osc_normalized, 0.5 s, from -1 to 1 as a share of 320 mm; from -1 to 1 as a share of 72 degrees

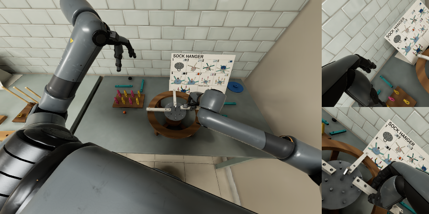R 510 -10 953, 3 1 -100, 95 32 3, 11, tips 17 33 124, 25 61 124, 6 61 124, -14 43 57. L 499 339 1159, 1 0 -100, -100 1 -1, 96, tips 17 13 122, 29 -106 123, 6 -107 125, -13 -40 67. Base. Camera 118 25 1445, 55 20 -81, 35 -94 0

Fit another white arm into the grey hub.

[-0.001, 0.002, -0.060, 0.000, 0.000, 0.000, 1.00, 0.000, 0.000, 0.000, 0.000, 0.000, 0.000, 0.000, 0.000, 0.000, 0.000, 0.000, 0.000, 0.000, 0.000, 0.000, 0.000, 0.000, 0.000, -1.00, 0.000, 0.000, 0.000, 0.000, 0.000, 0.000, 0.000, 0.000, 0.000, 0.000, 0.000, 0.000, 0.000, 0.000, 0.000]
